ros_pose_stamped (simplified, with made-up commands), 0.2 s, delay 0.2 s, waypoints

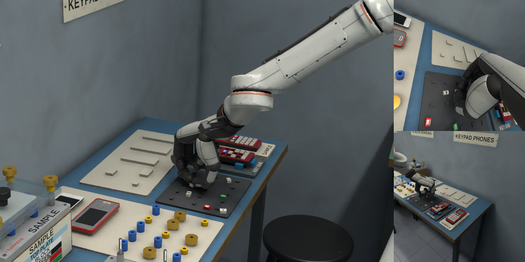R 621 82 16, 1 1 -100, 93 -37 1, 0, tips 25 53 155, 27 78 157, 9 62 100, -14 57 90, -30 56 80. Base. Camera 42 1292 705, 40 -83 -38, -89 -45 5
pose: {position: {x: 0.6208, y: 0.0815, z: 0.0161}, orientation: {x: -0.828, y: -0.561, z: -0.005, w: 0.000}}
gripper: {position: 0.0000}
thumb: {thumb_x: 0.0247, thumb_y: 0.0527, thumb_z: 0.1550}
index: {index_x: 0.0266, index_y: 0.0780, index_z: 0.1568}
middle: {middle_x: 0.0092, middle_y: 0.0617, middle_z: 0.0995}
ring: {ring_x: -0.0138, ring_y: 0.0573, ring_z: 0.0898}
little: {little_x: -0.0297, little_y: 0.0564, little_z: 0.0800}
base: {forward: 0.0000, left: 0.0000, turn_left: 0.000}

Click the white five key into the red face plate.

pose: {position: {x: 0.6163, y: 0.0569, z: 0.0511}, orientation: {x: -0.907, y: -0.422, z: -0.011, w: 0.003}}
thumb: {thumb_x: 0.0254, thumb_y: 0.0575, thumb_z: 0.1531}
index: {index_x: 0.0272, index_y: 0.0743, index_z: 0.1549}
middle: {middle_x: 0.0092, middle_y: 0.0618, middle_z: 0.0927}
ring: {ring_x: -0.0142, ring_y: 0.0583, ring_z: 0.0831}
little: {little_x: -0.0300, little_y: 0.0580, little_z: 0.0756}
base: {forward: 0.0001, left: 0.0003, turn_left: 0.000}
